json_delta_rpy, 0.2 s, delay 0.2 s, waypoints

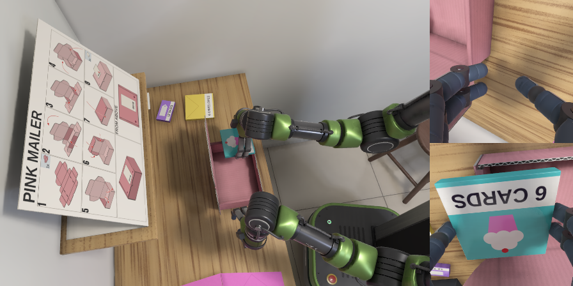R 627 -232 929, 20 7 -98, -26 97 1, 99, tips 0 -58 145, 12 59 147, -12 59 147. L 601 59 949, 31 -33 -89, -25 87 -42, 30, tips 0 24 145, 12 -23 147, -12 -23 146. Base. Camera 603 267 1966, 9 -42 -90, -99 -10 -5

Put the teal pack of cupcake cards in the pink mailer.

{"right": {"position": {"x": -0.1, "y": 92.0, "z": 2.0}, "rotation": {"roll": -0.5, "pitch": 1.8, "yaw": -0.7}, "grip": 0.67, "thumb": {"thumb_x": 0.0, "thumb_y": 8.2, "thumb_z": 0.9}, "index": {"index_x": 0.0, "index_y": -8.3, "index_z": 1.4}, "middle": {"middle_x": 0.0, "middle_y": -8.4, "middle_z": 1.0}}, "left": {"position": {"x": -0.2, "y": -0.2, "z": 0.0}, "rotation": {"roll": 0.4, "pitch": 0.0, "yaw": -0.1}, "thumb": {"thumb_x": 0.0, "thumb_y": 0.2, "thumb_z": 0.0}, "index": {"index_x": 0.0, "index_y": -0.1, "index_z": 0.4}, "middle": {"middle_x": 0.0, "middle_y": -0.6, "middle_z": 0.3}}, "base": {"forward": -0.1, "left": -0.1, "turn_left": 0.0}}
